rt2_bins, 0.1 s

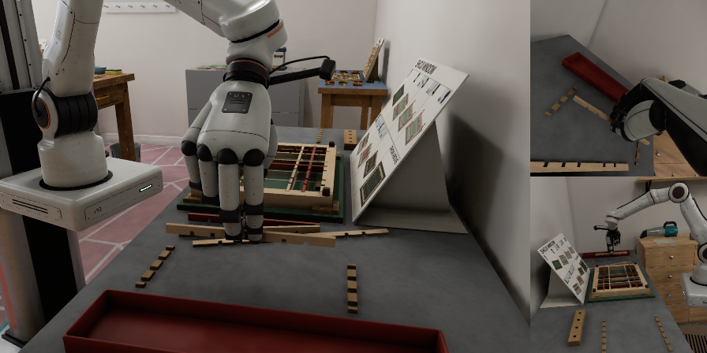R 680 -210 62, 0 -3 -100, 29 -96 2, 1, tips 21 56 176, 34 78 178, 9 79 178, -14 61 79, -31 59 72. Camera 929 -645 314, -43 84 -34, 89 46 0

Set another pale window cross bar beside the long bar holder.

0 129 125 118 128 128 128 255 128 128 128 128 128 128 128 128 128 128 128 128 128 128 128
